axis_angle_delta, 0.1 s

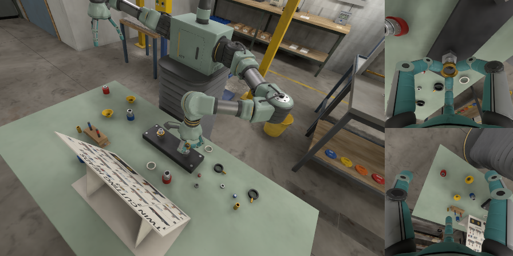R 345 -350 310, 0 0 -100, 0 100 0, 142, tips 0 -82 147, 71 41 147, -71 41 147. L 444 285 80, 0 -1 -100, -41 -91 0, 27, tips 0 23 132, 19 -10 132, -18 -10 131. Base. Camera 863 527 685, -62 -34 -71, -60 79 13

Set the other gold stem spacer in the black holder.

right position: 0.0 0.0 0.0
left position: 0.1 -0.1 -0.6; gripper: 1.3; thumb: 0.0 -0.7 -0.4; index: -0.9 0.6 -0.6; middle: 0.9 0.5 -0.5
base: 0.0 0.0 0.0
